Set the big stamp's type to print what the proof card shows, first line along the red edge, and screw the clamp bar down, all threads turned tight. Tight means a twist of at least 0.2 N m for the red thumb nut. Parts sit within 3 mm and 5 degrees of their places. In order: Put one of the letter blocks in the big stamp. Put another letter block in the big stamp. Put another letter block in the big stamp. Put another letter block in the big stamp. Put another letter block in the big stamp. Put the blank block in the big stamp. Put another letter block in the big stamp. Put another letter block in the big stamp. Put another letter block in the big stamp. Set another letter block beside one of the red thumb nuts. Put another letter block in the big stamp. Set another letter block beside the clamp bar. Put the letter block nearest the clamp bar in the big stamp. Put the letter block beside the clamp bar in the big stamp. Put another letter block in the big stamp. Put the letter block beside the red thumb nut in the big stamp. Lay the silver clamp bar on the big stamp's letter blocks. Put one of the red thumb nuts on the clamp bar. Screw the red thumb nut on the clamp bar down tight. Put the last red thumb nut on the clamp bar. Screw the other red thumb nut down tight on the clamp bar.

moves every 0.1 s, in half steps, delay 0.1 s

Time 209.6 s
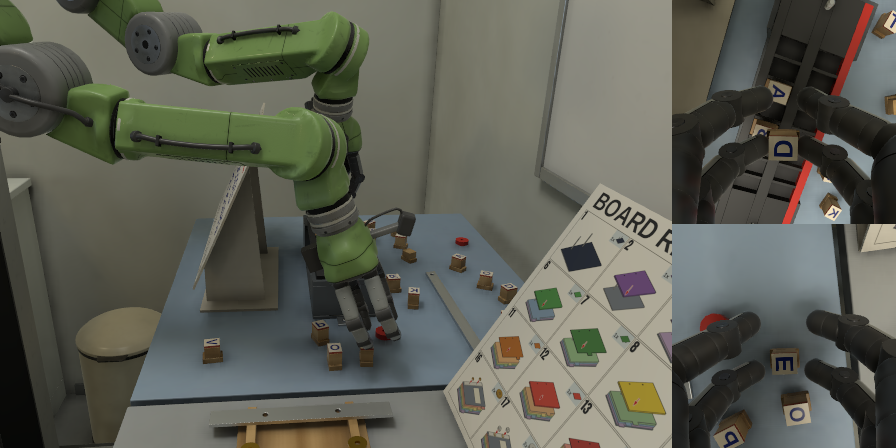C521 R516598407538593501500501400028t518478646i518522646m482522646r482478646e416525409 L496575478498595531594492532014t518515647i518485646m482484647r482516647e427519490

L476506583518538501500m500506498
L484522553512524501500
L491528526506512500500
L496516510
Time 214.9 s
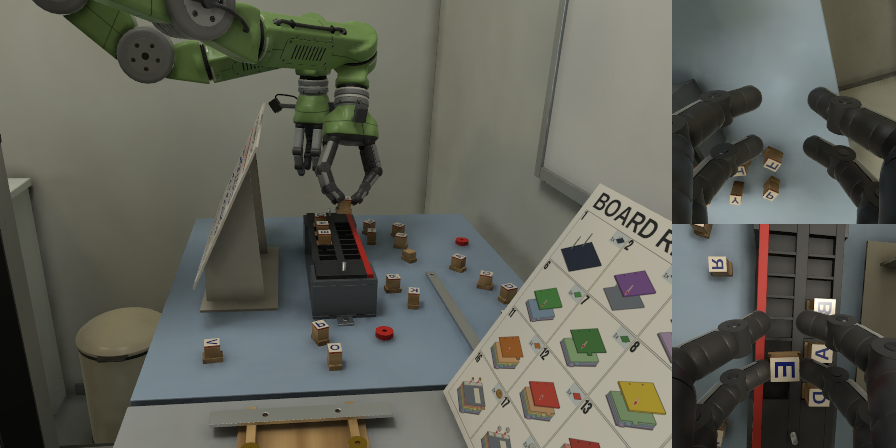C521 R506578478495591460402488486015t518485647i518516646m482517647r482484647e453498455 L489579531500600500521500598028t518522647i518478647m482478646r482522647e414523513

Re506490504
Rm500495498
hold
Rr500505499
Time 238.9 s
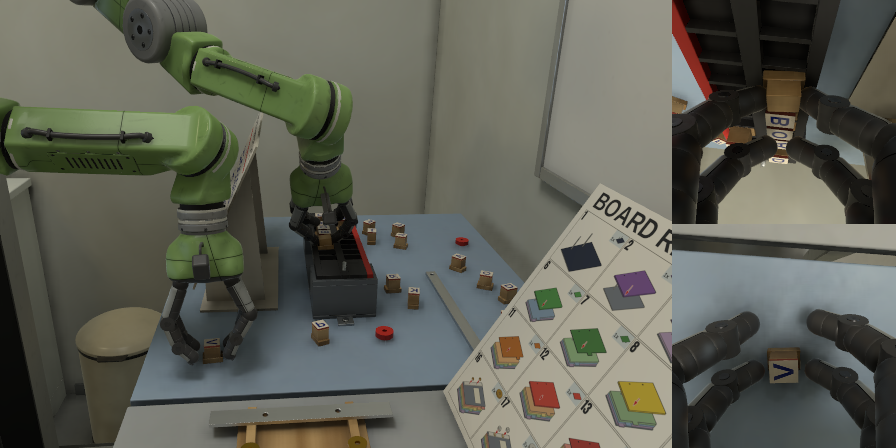C521 R463604402504598481402500479029t518478646i518522647m482522647r482478647e384530408 L496588465501586552401508487016t518516647i518483647m482488646r482510645e435511475

L500502502i500503499
hold
L496502502498500500500t500496499i500506498m500501499r500499499
Lt500495499i500507498m500503499r500497499
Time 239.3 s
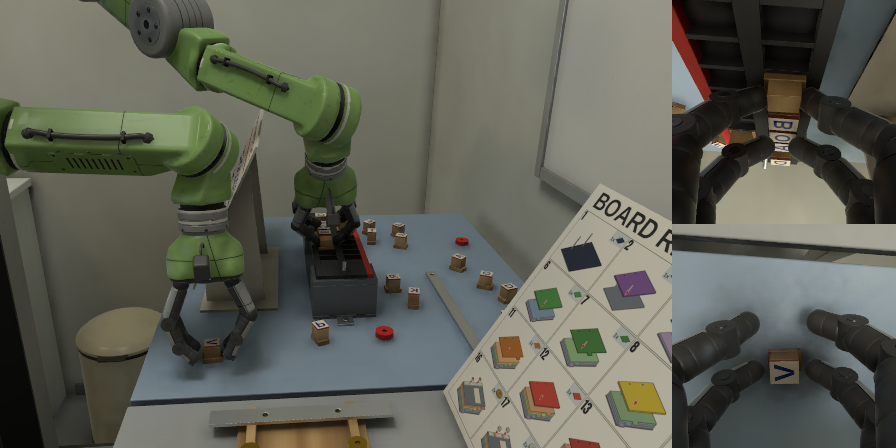C521 R463604402504598481402500479029t518478646i518522647m482522647r482478647e384530408 L497588464498586551401506488017t518516646i518483647m482487645r482511646e438509474

L498502502500500500500i500508497m500503499r500496499
hold
Lt501496499i500507498r500499500
Lt501497499i500505499m500499501r500502501
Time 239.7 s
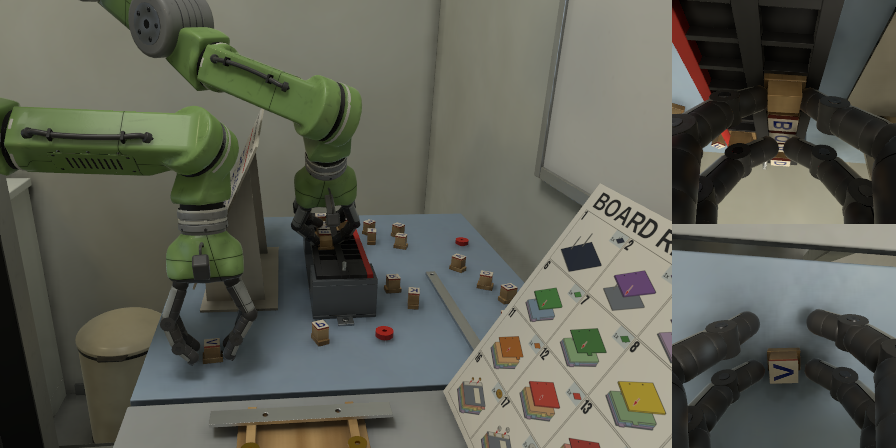C521 R463604402504598481402500479029t518478646i518522647m482522647r482478647e384530408 L497588464498586551401505488016t518516647i518484646m482489644r482508645e438509474

Li500504499m500498501r500503501
Rt500504500i500495500m500495500r500505500 Lt500499499i500502499m500499500r500501500
Lt499500500i500500499m500501499r500499499
Rt500504500i500495500m500495500r500505500 Lt500501500m500500499r500499499
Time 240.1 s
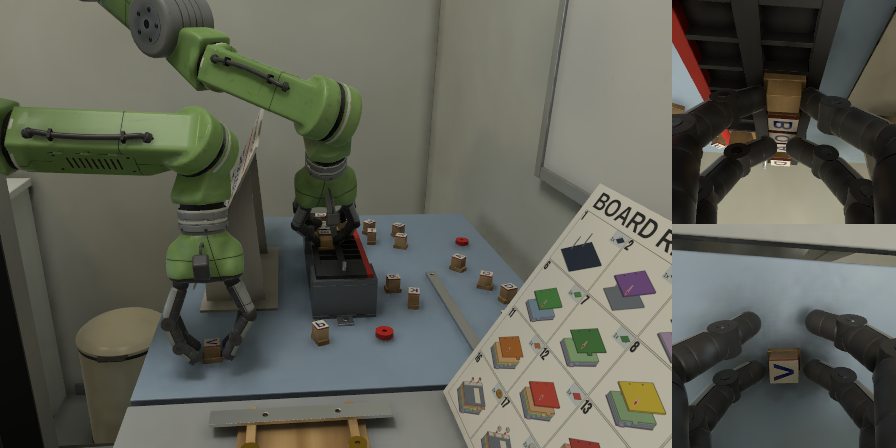C521 R463604402504598481402500479022t518481646i518519647m482519647r482481647e384530408 L497588464498586551401505488017t518516646i518482647m482488645r482509645e438509474

Rt500500501i500499499m500499499r500501499 Lt500502501i500499500m500499500r500501500
Rt500505498i500491497m500491497r500509497 Lt500503500i500498500m500497500r500502500
Rt500512496i500483493m500482493r500518493 Lt500504500i500497500m500496500r500503500
Rt500516493i500478490m500476489r500524489 Lt501507500i500495500m500493501r500510501
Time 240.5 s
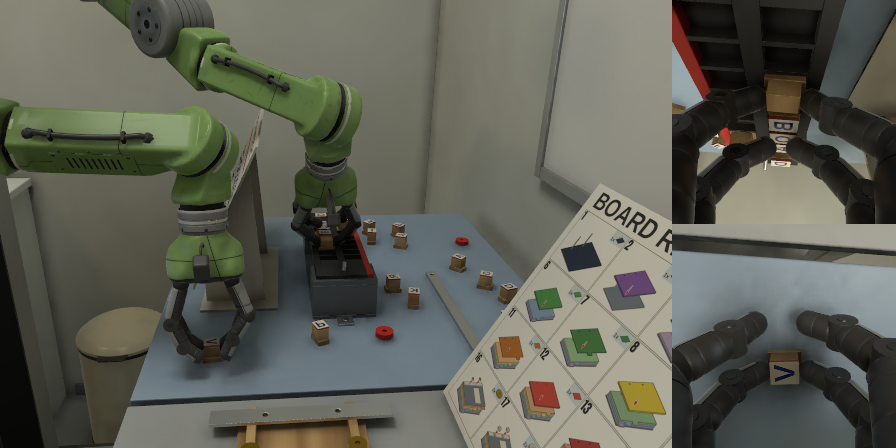C521 R463604402504598481402500479007t518487645i518510644m482516646r482484646e384530408 L497588464498586551401505488021t517517646i518480647m482486644r482510645e438509474

Rt500510495i500485493m500478490r500522490 Lt501508501i500497500m500493502r500510502
Rt500493504i500512506m500500501r500500501 L496500502t501507501i500499500r500509501
Rm500501501 Lt501506501m500497501r500505501
Rt500494503m500500501r500500501 Lt501502501m500498501
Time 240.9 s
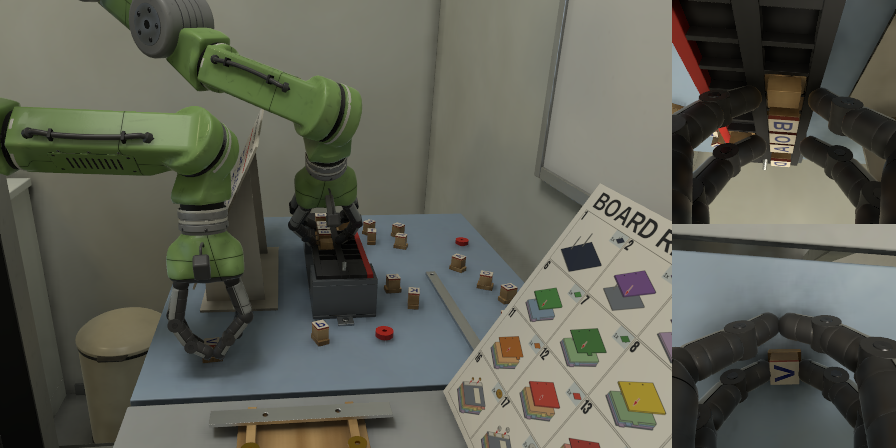C521 R463604402504598481402500479003t518489645i518508644m482516646r482484647e384530408 L497588465498586551401505488030t518524646i518478647m482480646r482520646e438509474

Ri500505501 Lt500498500
R500482502 L498492502t500497500m500499500
R502454500502500500500r500502500 L498482502
R522436497506504500500m500498499 L495466512500502500500
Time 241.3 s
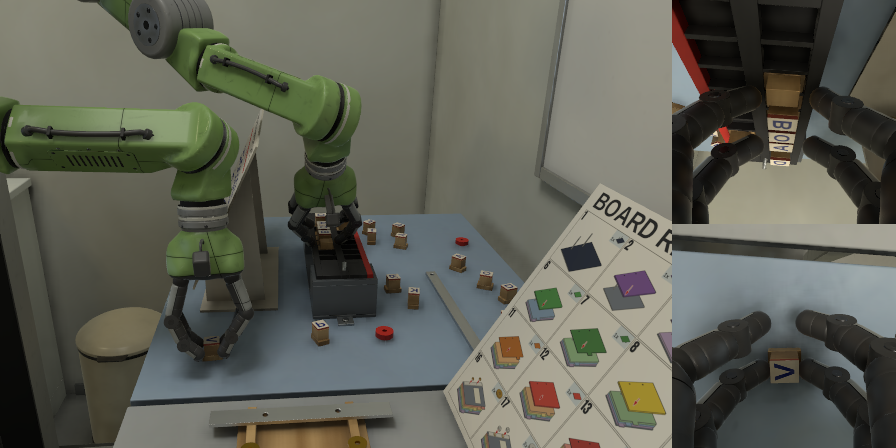C521 R463600402504598482402500479015t518485646i518516646m482517647r482483647e384529408 L497587465498586551401505488029t519523647i518478647m482479647r482521646e437509474

R552442494516508503500r500503499 L493452530498504500500t500499500
R578456500522510505500m500497499 L487456563498510500500
R594470510522512505500 L481474601496516502500e435548573
R591476530518510503500 L474492629496522502500e422556585
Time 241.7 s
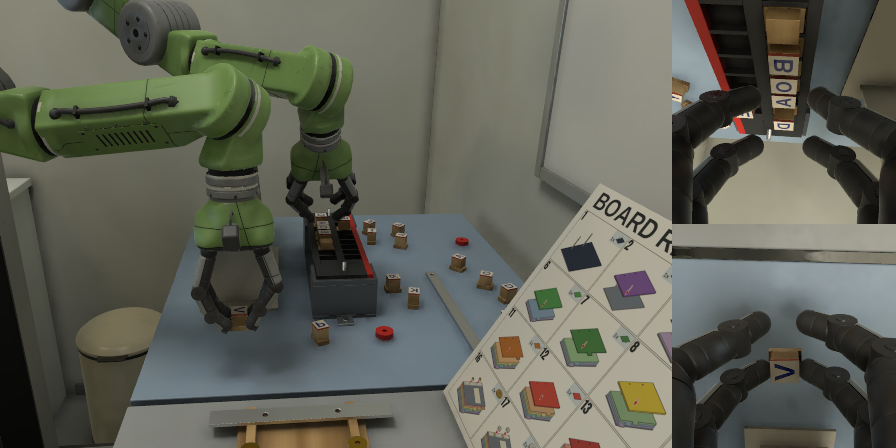C521 R477590402501600495401500486015t518485646i518516646m482517647r482483647e400530409 L495579476502587549400505495028t519522647i518478647m482478646r482521646e428516485

R580470552510506500500 L472498637496526502500e416550582
R565462569504502500500m500496499r500503498 L472500637496528502500e419540572
R559460577 L470502637496530504500e421534564
R554462581500500500500 L474502637494532504500
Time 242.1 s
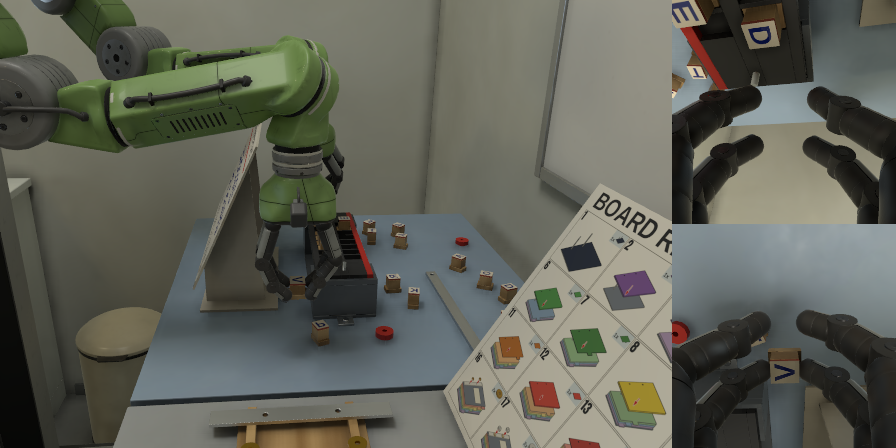C521 R491585413500600499401500489015t518485646i518516646m482517647r482484647e413529409 L491579500509589544401504511028t519522647i518478647m482478646r482521646e414523497

R550466584498500500500m500496499r500504499 L482502635494532504500
R540472592496500502500 L515502617496532502500
R528482597492500504500 L562504583496534504500
R519488601490500504500m500496499 L602504539496534504500
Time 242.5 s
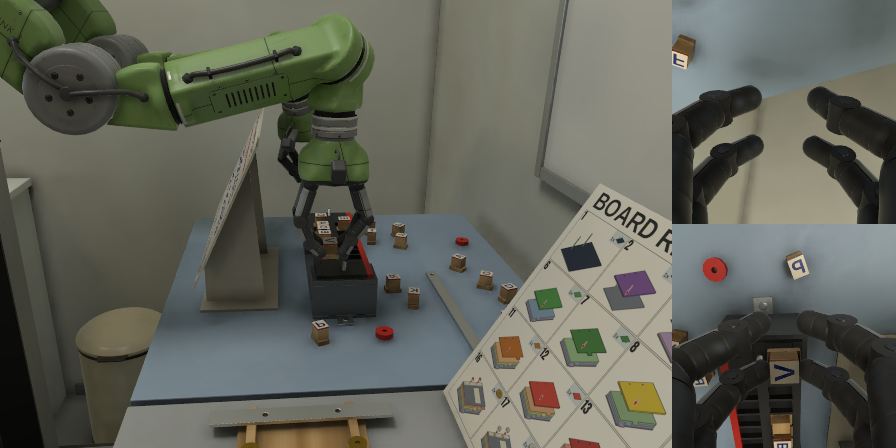C521 R501578431499600496401498489015t518485646i518516646m482516647r482483647e426525414 L491580526516592537406503534028t519522647i518478647m482478646r482521647e403527506

R513492603490500504500r500505499 L622502500496532504500
R511494605490500504500m500495499 L629504474494530504500
R507492604490500504500 L630508466494530504500
R507492604490500504500m500495498 L620526465496528504500
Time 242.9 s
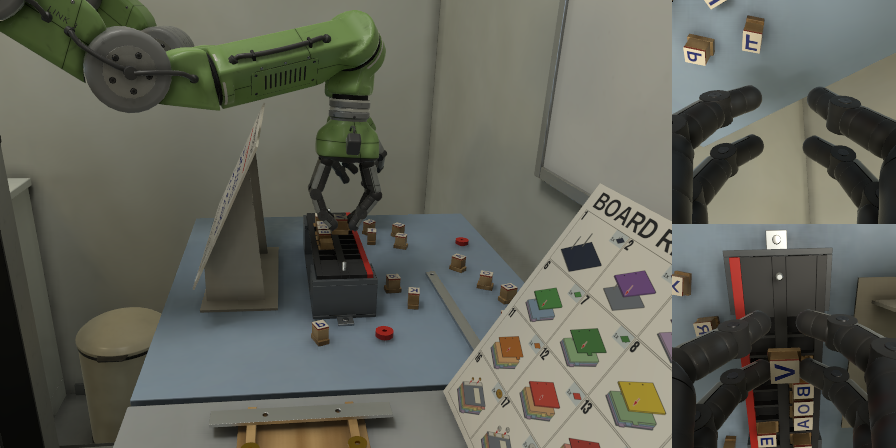C521 R504577455495599487401493489015t518485646i518516646m482516647r482484647e439519428 L520582525519594528417500556028t519522647i518478647m482478646r482521647e430521507

R507492604490500504500 L604554469496526504500
R506502586490500504500m500495498 L573570477496520502500
R504518554 L537568488496514500500
R499524526m500495498r500506498 L510548492498508498500
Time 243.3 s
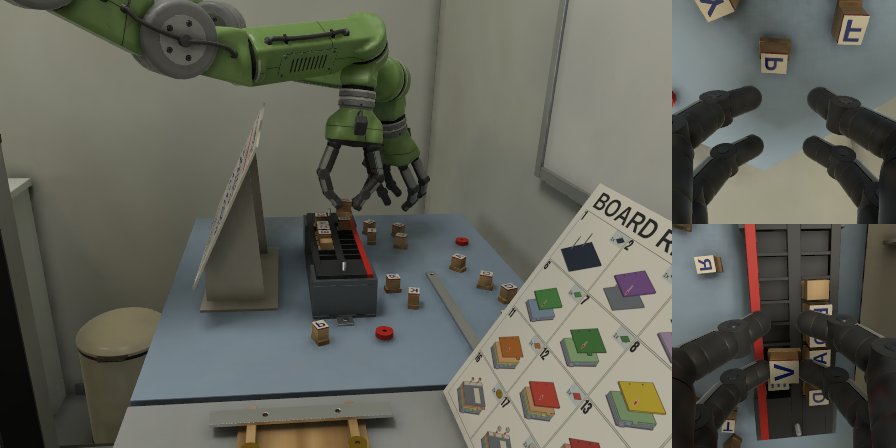C521 R506578473492597479401490490015t518485646i518516646m482516647r482484647e447511442 L536595521520595523426499567028t519522647i518478647m482478646r482521647e449511507

L498520494
R496500498
R496498496500500500500
hold
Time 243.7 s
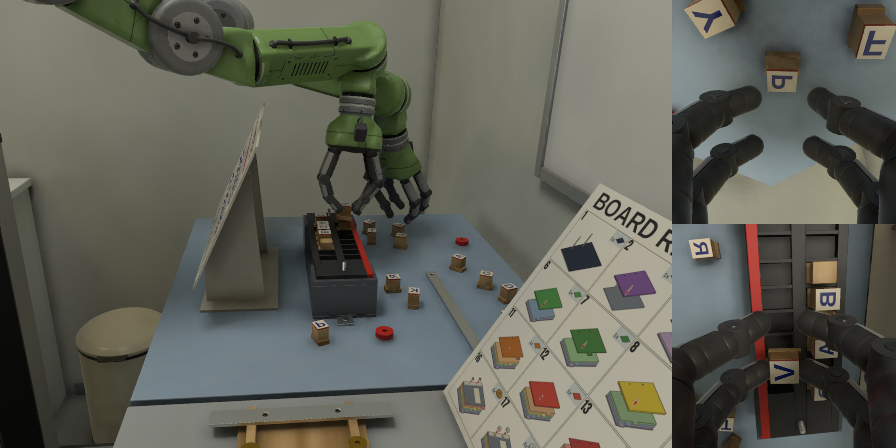C521 R506580474492598479401490490015t518485646i518516646m482516647r482484647e448511442 L536598520521595522427500569028t519522647i518478647m482478646r482521647e450511507

Rm500494498
R500500498r500506498
hold
hold
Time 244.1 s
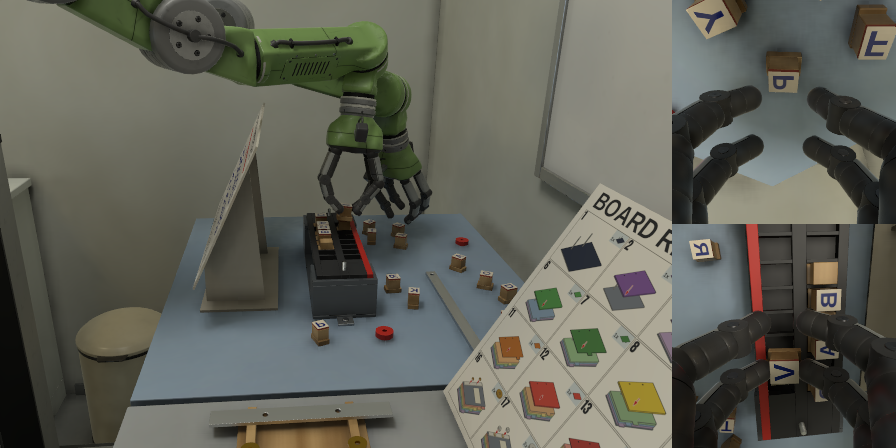C521 R506580474492597479401490490015t518485646i518516646m482516647r482484647e448511443 L536598520521595522427500569028t519522647i518478647m482478646r482521647e450510507

R498498494 L496496496
R498498494r500507498
L498498496
hold
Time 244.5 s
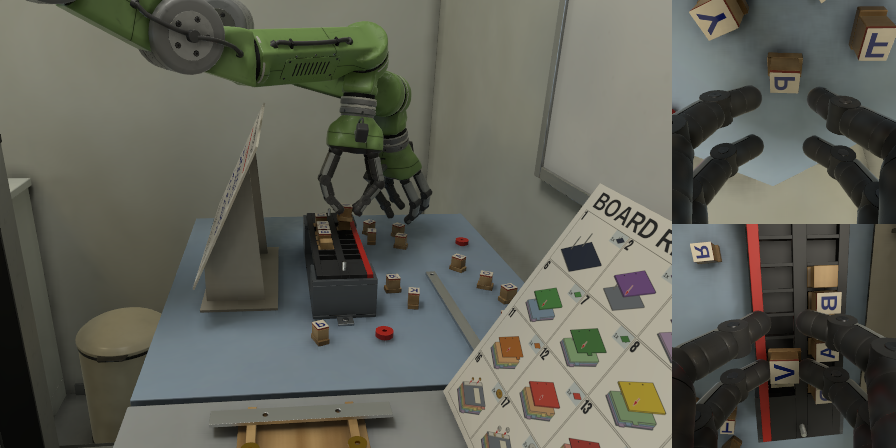C521 R506580473492598479401490490015t518485646i518516646m482516647r482484647e448511442 L536598520521595522427500569028t519522647i518478647m482478646r482521647e450510506

hold
R498512500502498500500m500493498 L496510502
R498526500502496500500 L496522502
R498526498 L496524500
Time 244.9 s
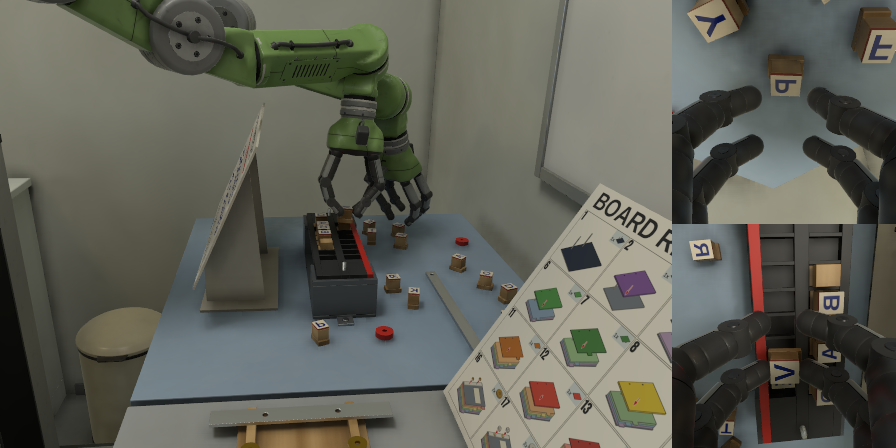C521 R506582474492598480401490489015t518485646i518516646m482516647r482484647e448512442 L536600520521595522427500569028t519522647i518478647m482478646r482521647e451510506

R498518498 L498516498500502500500e528468499
R498510498r500507497 Le522472499
R498506498
R500502498
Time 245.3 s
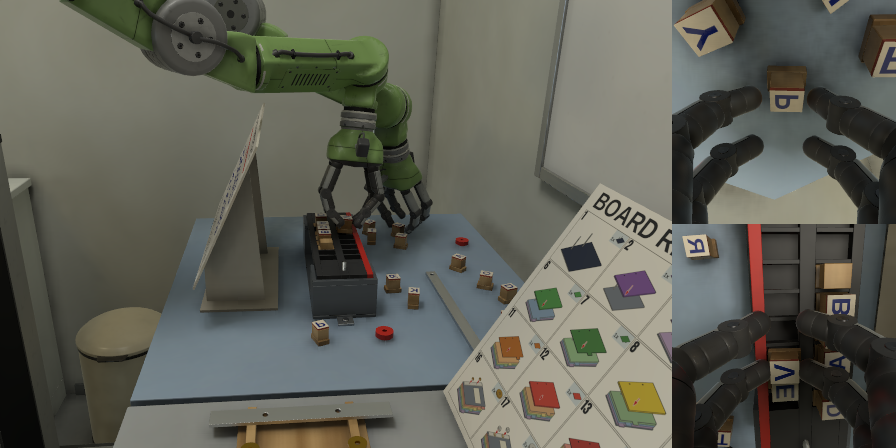C521 R507586474492598480401489488015t518485646i518516646m482516647r482484647e449512442 L537603520521595522428500569028t519522647i518478647m482478646r482521647e456505507

R502500498
R498502498502500494500
R494504498502500490500m500492498r500507498
R492504498500500492500
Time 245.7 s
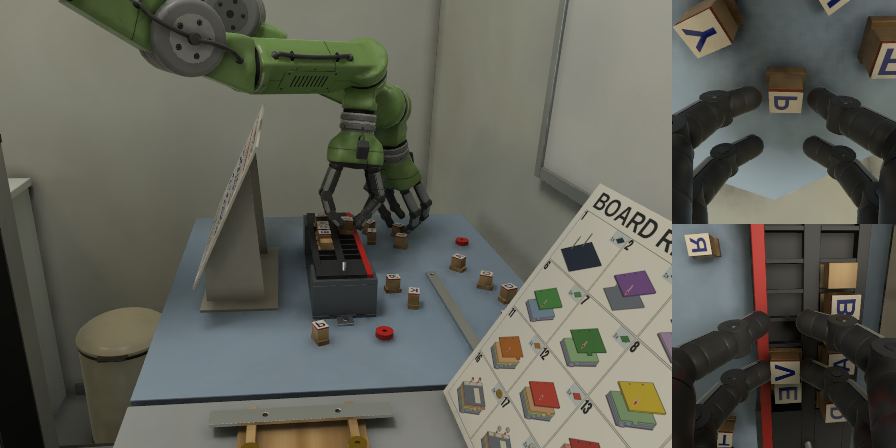C521 R507587474494598481401492488015t518485646i518516646m482516647r482484646e448512442 L537603520521595522428500569028t519522647i518478647m482478646r482521647e456505507

R496500498500500496500
hold
L496498500
Rm500492497
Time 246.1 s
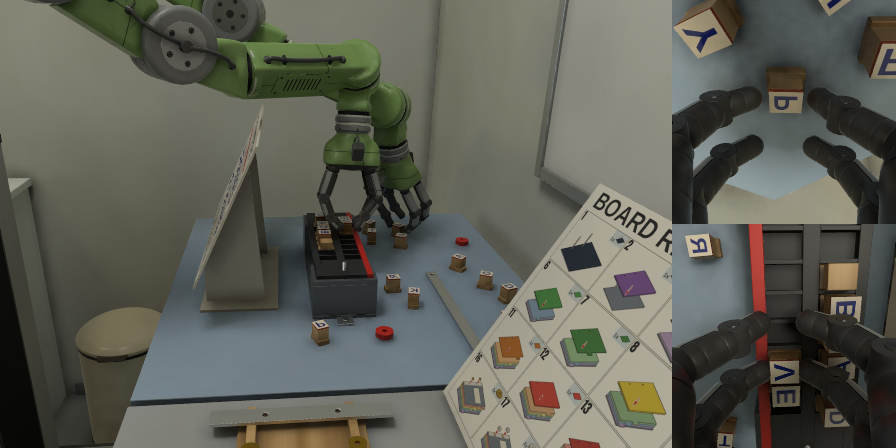C521 R507587474497598481401495488015t518485646i518516646m482516647r482484647e446514441 L536603520521595522428500569028t519522647i518478647m482478646r482521647e456505507

hold
hold
hold
L494494498
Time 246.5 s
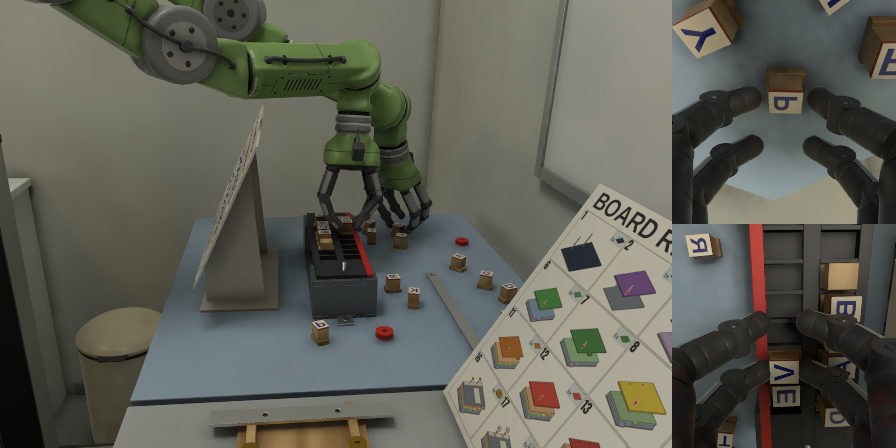C521 R507587474497598481401494488015t518485646i518516646m482516647r482484647e446514441 L537604520521595522428500569028t519522647i518478647m482478646r482521647e456505507

Rr500508497 Le494506500
hold
L494496500
hold
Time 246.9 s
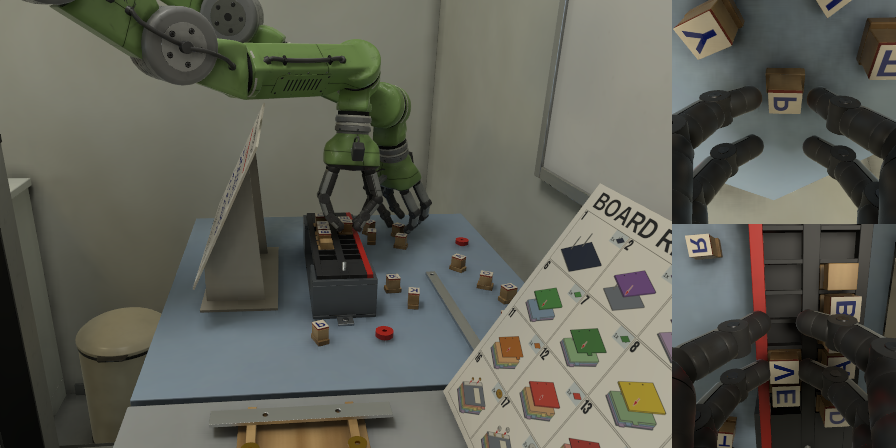C521 R507587474497598481401494488015t518485646i518516646m482516647r482484647e446515441 L536603520521595522428500569028t519522647i518478647m482478646r482521647e454507507

hold
Rt500495500i500505500m500497497r500503498 Lt500495500i500505500m500505500r500495500
Rm500498497r500502498
Rm500499497r500502498 Lt500495500i500505500r500495500
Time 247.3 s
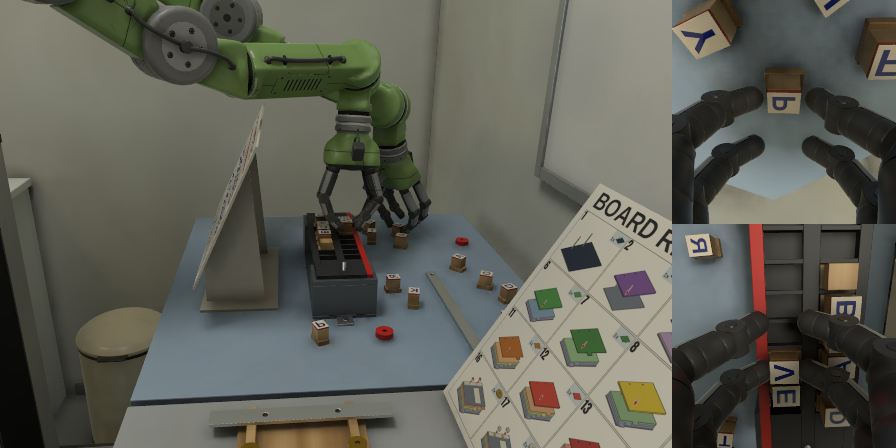C521 R507587474497598481401494488020t518482646i518518646m482516646r482484646e446515441 L536603520521595522428500569023t519519647i518480647m482480646r482519647e454507507

Ri500501500m500499499r500501499 Lt500497499i500504499m500503499r500496499
Rm500500499 Lt500492497i500512496m500512496r500488496
Rm500501500r500500499 Lt500487494i500519492m500519492r500482492
Rr500499500 Lt500487495i500519492r500484493
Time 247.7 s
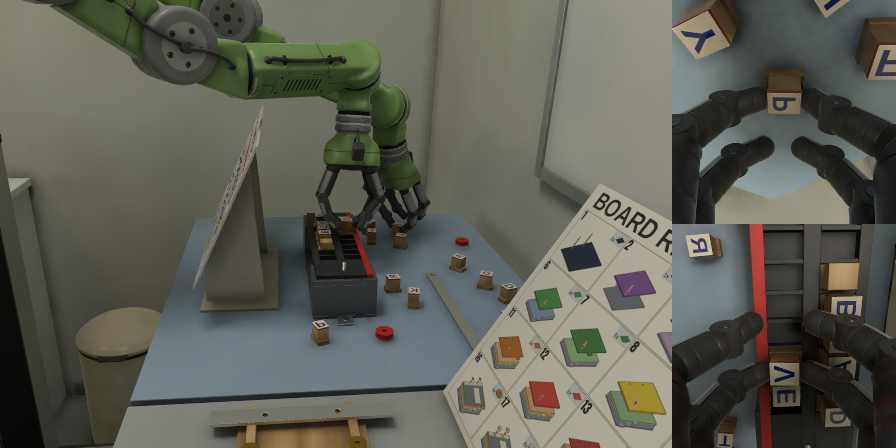C521 R507587474497598481401494488025t518480646i518520646m482518645r482483645e446515441 L536603520521595522428500569015t519515646i518484646m482493643r482507643e454507507

Rm500501501 Li500517493m500508497r500492497
R498494500m500501501r500498501 Lt500489496i500515494m500505498r500495498
R498488500m500502501r500498501 Lt500491497i500514495m500504499r500496499
R496474498m500501501r500498501 L496482496500496500500t500492497i500512496m500502499r500498499
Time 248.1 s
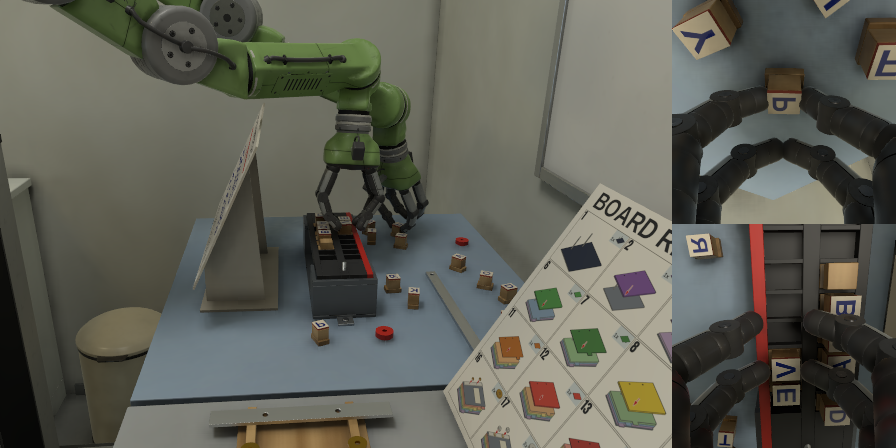C521 R507586474497598481401494488024t518480646i518520646m482519646r482481646e446514441 L536603520521595522428500569015t519515646i518484646m482494643r482506643e454507507

R496458496500498500500m500501501 L492458490502492500500t500493498i500510497m500501500r500499500e476518493
R491456474502482500500 L481438469502484502500t500494498i500509497m500499500r500501500e463530482
R483470435504458500500 L463434438502474502500i500508498m500498501r500502501
R472488403506434500500 L452440412504462504500t500496498i500506498m500497501r500503501
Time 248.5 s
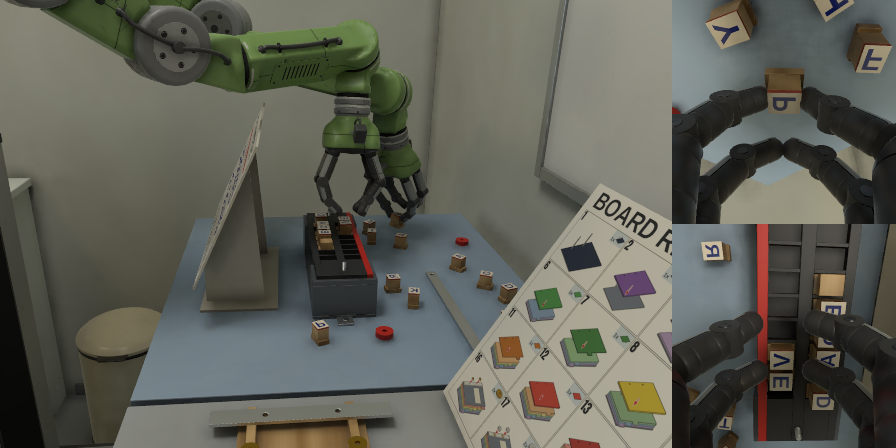C521 R505579468500598482404495474024t518480646i518520646m482520647r482480646e441517436 L533593514518595525421499561016t519515646i518484646m482492643r482507643e447513503

R471500391508420502500 L446450399504454506500t500496499m500497501r500503501
R473506391508412504500 L449456396504450506500t500497499i500505498m500497501r500503501
R475510397508408504500 L447464395502448506500t500496499i500506498m500499501r500501501
R476510403506408504500 L447466397502448508500
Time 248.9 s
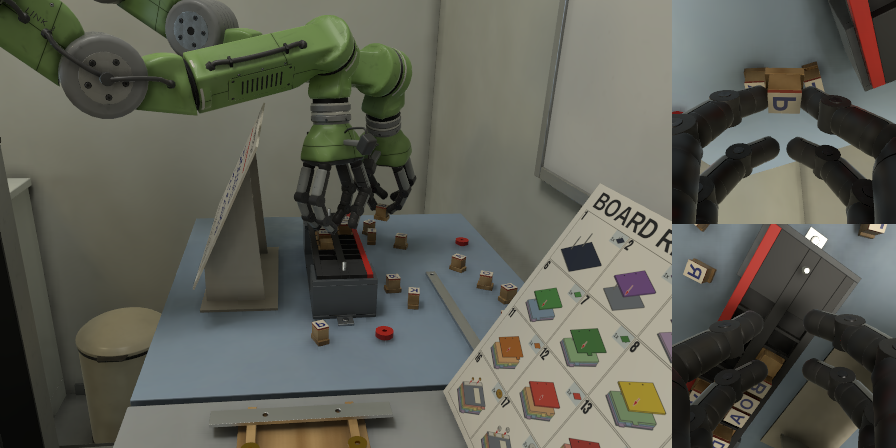C521 R500580447507599491436497423024t518480646i518520646m482520647r482480646e426524420 L522584493506595531405496531016t519516647i518484646m482489645r482511645e444511493

R476510405504408506500 L447466397500450508500m500501500r500499500
R476516405504408508500e477504477 L447466399500454508500e518450449
R476526407504408508500 L446472403500458506500i500505499m500499500r500501500
R478544415502412508500 L456484422500468506500t500497499i500504499r500502500
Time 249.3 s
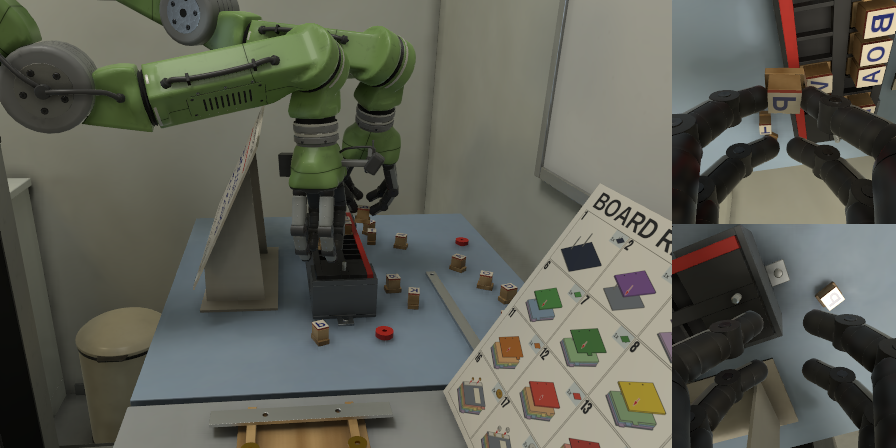C521 R496583427504600499496499400024t518480646i518520646m482520647r482480646e417525412 L511578473492595531400492499016t519516647i518483647m482490645r482510645e446503483

R481564429500420508500 L470506451500480504500m500498501
R488570451498436506500 L485514477i500504499m500498501r500502501
R493562478498456504500 L492512494498496502500m500499500r500501500
R496542496498476502500 Li500505498
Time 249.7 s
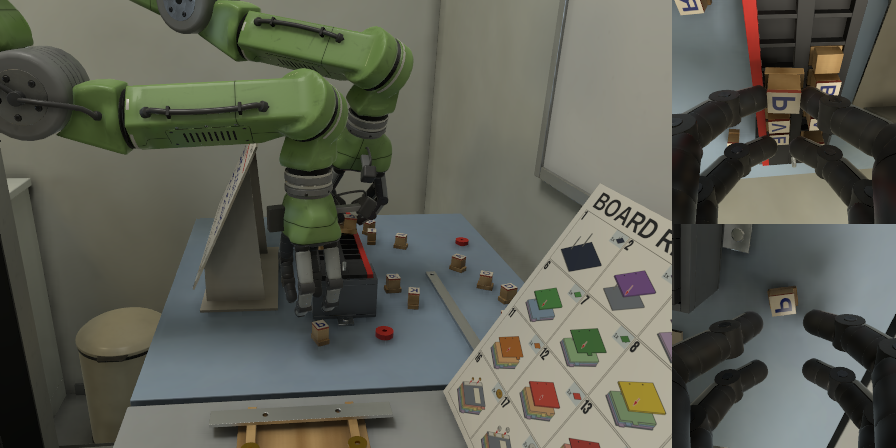C521 R493597416499600500542500409024t518480646i518520646m482520647r482480646e416526410 L507579465487595530401490489017t519516647i518483647m482488646r482512645e447500479

R498518502
R496504502500498498500 Lm500501500r500499500
R496498502 Lt500495498i500507497m500502499r500497499
Li500508497m500503499r500496499
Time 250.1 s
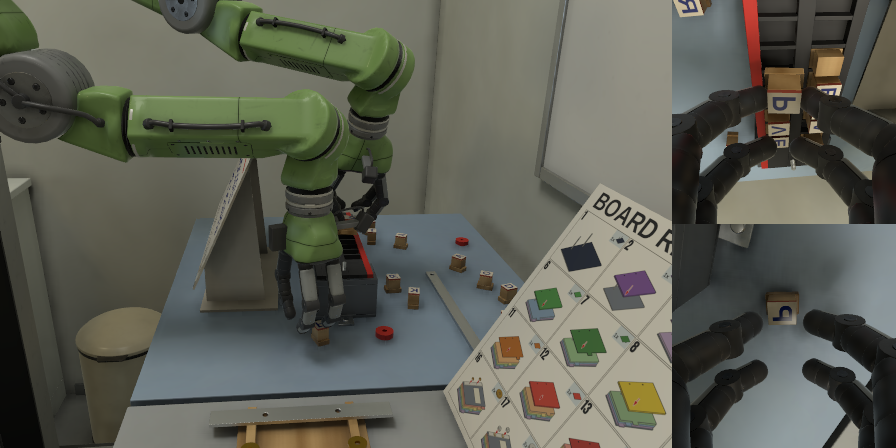C521 R493600416500600500546500411024t518480646i518520646m482520647r482480646e416527410 L507580466487595529401489489016t519516647i518484646m482488645r482511645e448500479

L498498502i500507498
Lr500499500
R500498504 L502500504
L502500506
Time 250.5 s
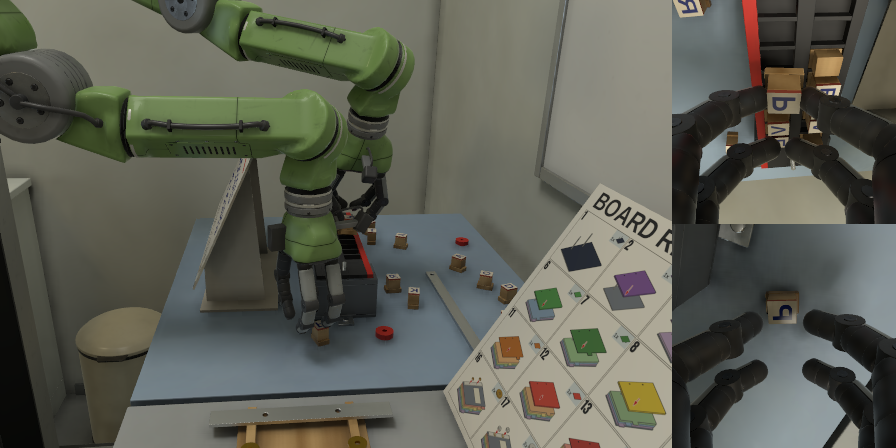C521 R493599416500600500546500411024t518480646i518520646m482520647r482480646e416527410 L507580466487595529401489489016t519516646i518483646m482491644r482509644e448500479

R498498504 L500500504t500496499i500506498m500499500r500501500
hold
Lm500498501r500502501
Rt500499500i500501500m500501500r500499500 Lt500497499i500505499
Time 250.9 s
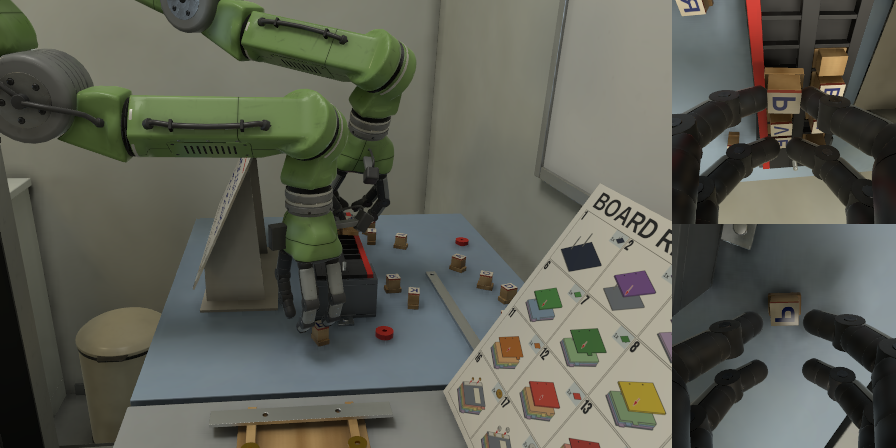C521 R493599416500600500546500411024t518480646i518520646m482520647r482480646e416527410 L508580466487595529401489489016t519516647i518483646m482490644r482510644e448500479

R498506500t500498500i500502500m500502500r500498500 L496506502
R498520500 L496520502502502500500i500504499m500499500r500501500
R498526500 L496524502m500498500r500502500
R498520500r500499500 L496520500t500498500i500503499m500498501
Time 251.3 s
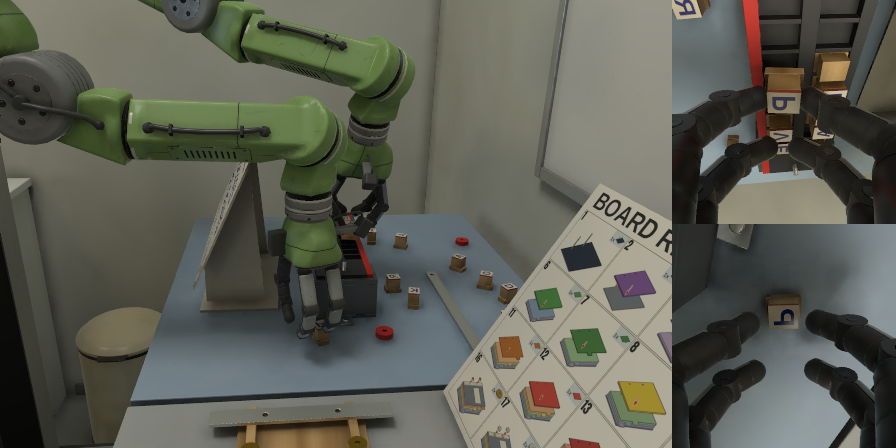C521 R493603416500600500546500411028t518478646i518522646m482522647r482479646e417528410 L507583466487594531401489490016t519516647i518483647m482488645r482511645e449500479

R498512500 L496514500t500498499r500502501
L498508502t500497499i500505498m500501500r500500501
L500502502m500501500
L500500504i500504499
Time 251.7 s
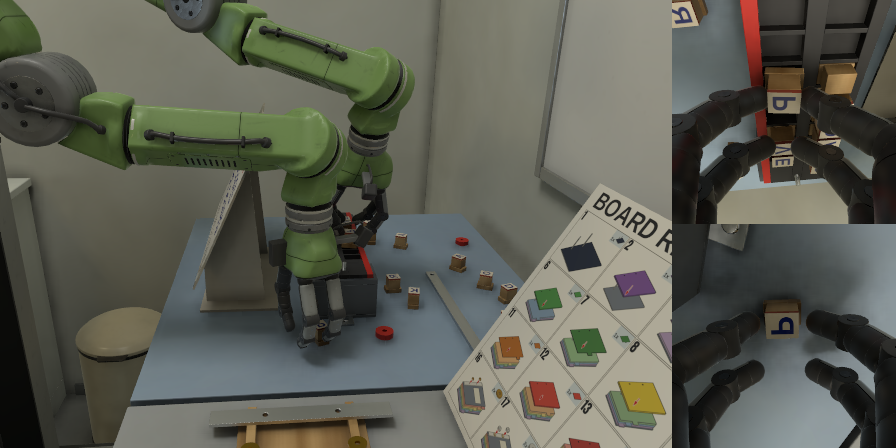C521 R493605416500600500546500411028t518478646i518522646m482522647r482478646e417528410 L507586466487594531401489490016t519516647i518483646m482488646r482513646e450500478

L500502502498500496500i500503499m500499500r500500499
L496508502500500490500t500498499r500501500
L492508502500500490500i500502499m500498500r500502500
L492502502i500503499m500499500r500501500
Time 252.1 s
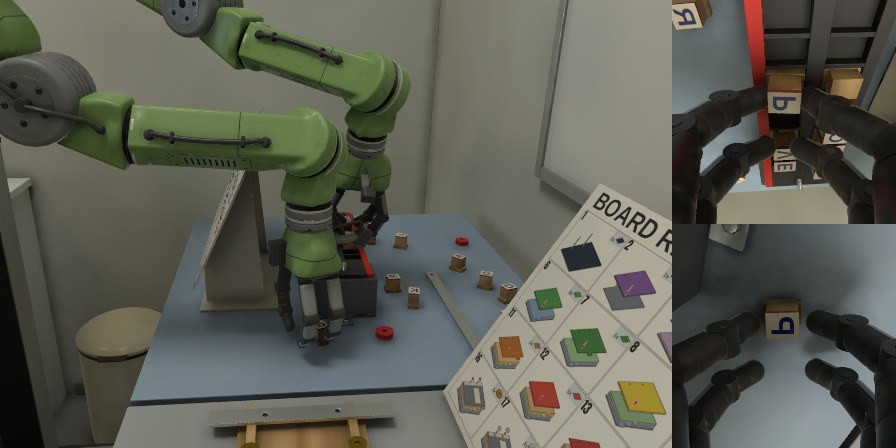C521 R493605416500600500546500411028t518478646i518522646m482522647r482478646e417528410 L507587466491595530401494490017t519516647i518483647m482487646r482513646e447503479

Lt500496498i500505498m500502499r500498499
Lt500494498i500509497m500505498r500495498
Lt500493498i500510497m500507498r500494498
Lt500492498i500512496m500507498r500493498
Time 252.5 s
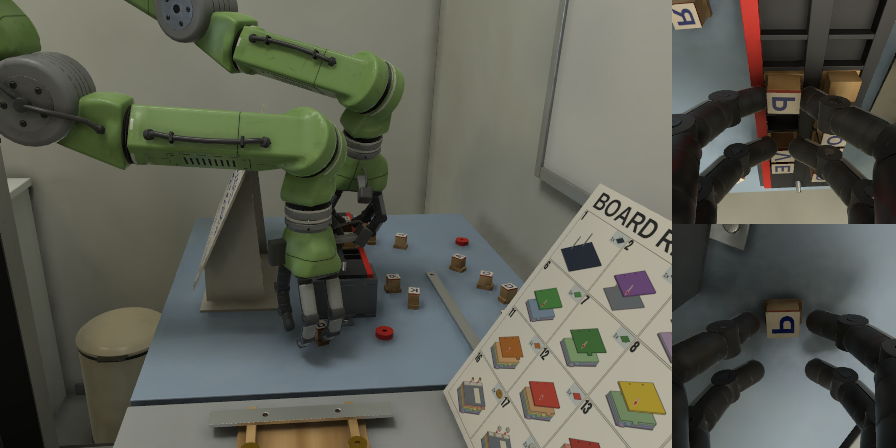C521 R493605416500600500546500411028t518478646i518522646m482522647r482478646e417528410 L507587466492595530401494490016t519515646i518484646m482490644r482509644e446504479

Li500511496m500504498r500496498
L496498502t500494498i500509497m500499500r500499500
Lt500496498i500506498m500497501r500503501
Lt500497499i500505499m500496502r500504502
Lt500498499i500504499m500496502r500505502
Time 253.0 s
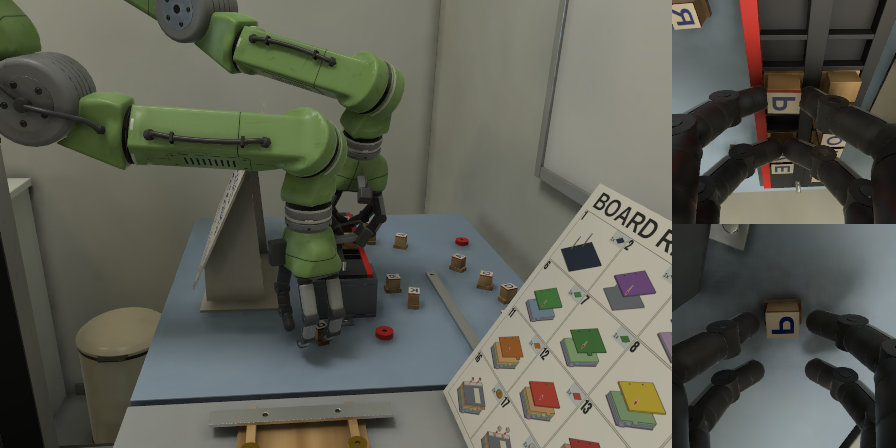C521 R493605416500600500546500411028t518478646i518522646m482522647r482478646e417528410 L507587466492595530401494490016t519515647i518484646m482492644r482507644e446504479

Li500503499m500496501r500504501
Rt500503500i500497500m500497500r500503500 Lt500499499i500502499m500498500
Rt500505500i500495500m500495500r500505500 Lt500499500i500501500m500501500r500499500
Rm500495500 Lt500501500i500499500r500498499
